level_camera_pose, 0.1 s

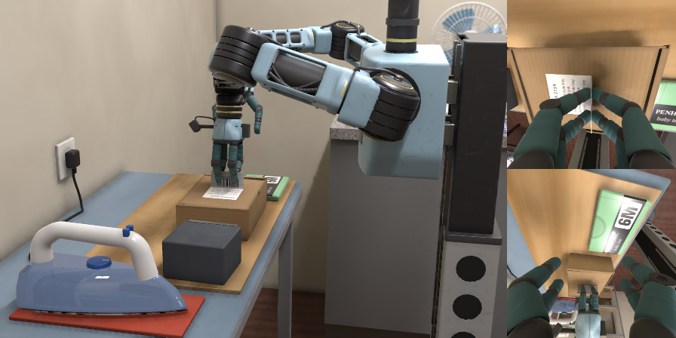R -40 389 1712, -1 91 -41, 100 0 -2, 84, tips 18 -50 131, 19 50 131, -19 50 131, -19 -51 131. L -59 456 1502, -3 99 -15, 19 16 97, 0, tips 19 5 129, 19 -6 130, -19 -6 130, -19 5 130. Base. Camera 561, 0 28 96, 100 0 0
R490597678499591459600500498084t500500500i500500500m500500500r500500500 L485614625497599485519516597000t500500500i500500500m500500500r500500500 B500500500

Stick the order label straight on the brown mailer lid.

Rm500501500 L485617625500600506518494598000t500504500i500496500m500497500r500504500
